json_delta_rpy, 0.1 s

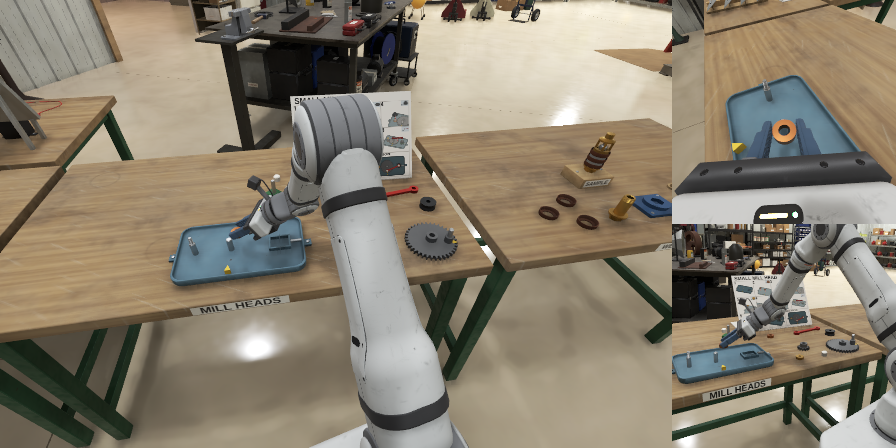R 696 144 90, 41 71 -57, 86 -50 0, 33. Base. Head -20 42. Camera 3 121 679, 70 -26 -66, -34 -94 0

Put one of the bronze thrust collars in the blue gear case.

{"arm": {"position": {"x": 3.2, "y": 7.1, "z": -2.5}, "rotation": {"roll": -0.1, "pitch": -0.2, "yaw": 0.0}, "grip": 0.20}}
